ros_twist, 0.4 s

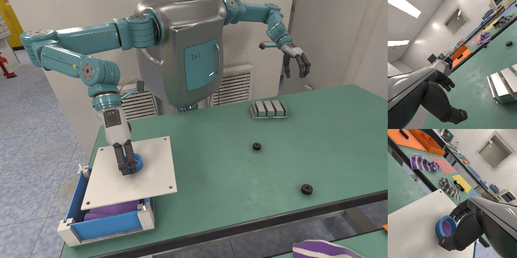R 403 -529 143, 0 0 -100, 89 -45 0, 48, tips 15 14 124, 21 77 125, 4 76 125. L 461 239 132, 32 -11 -94, -88 33 -34, 61, tips 15 -9 125, 21 -85 125, 4 -85 125. Base. Camera 819 -666 503, -62 53 -57, 69 72 -8

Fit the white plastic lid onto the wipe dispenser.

right_twist: {linear: {x: -0.036, y: -0.101, z: -0.003}, angular: {x: 0.00, y: 0.00, z: 0.00}}
right_gripper: {position: 0.033}
right_thumb: {thumb_x: 0.000, thumb_y: 0.000, thumb_z: 0.000}
right_index: {index_x: 0.000, index_y: 0.000, index_z: 0.000}
right_middle: {middle_x: 0.000, middle_y: 0.000, middle_z: 0.000}
left_twist: {linear: {x: 0.000, y: 0.000, z: 0.000}, angular: {x: 0.00, y: 0.00, z: 0.00}}
left_gripper: {position: 0.061}
left_thumb: {thumb_x: 0.000, thumb_y: 0.000, thumb_z: 0.000}
left_index: {index_x: 0.000, index_y: 0.000, index_z: 0.000}
left_middle: {middle_x: 0.000, middle_y: 0.000, middle_z: 0.000}
cmd_vel: {linear: {x: 0.000, y: 0.000}, angular: {z: 0.000}}
